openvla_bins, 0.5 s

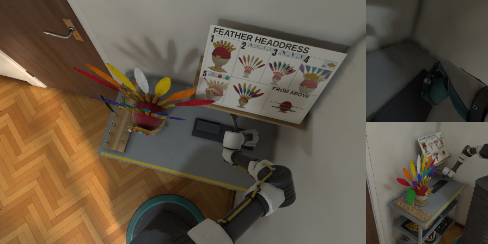R 313 64 1165, 1 8 100, 100 -8 0, 6, tips 18 32 106, 18 61 108, 7 45 63, -10 42 56, -22 42 51. Base. Camera 1171, 1 -28 -96

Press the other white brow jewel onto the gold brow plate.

79 128 117 146 131 61 0 128 128 128 128 128 128 128 128 128 128 128 128 128 128 128 128 128 128
